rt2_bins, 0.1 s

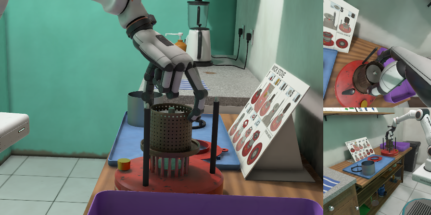R 752 -265 217, 0 0 -100, 93 -36 0, 104, tips 21 4 177, 34 130 178, 9 129 178, -14 61 80, -31 60 72. Camera 901 -1369 492, -15 96 -24, 99 16 3

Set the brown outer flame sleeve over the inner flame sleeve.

0 127 130 141 128 128 128 15 128 125 128 128 133 128 128 132 128 128 127 131 128 127 130
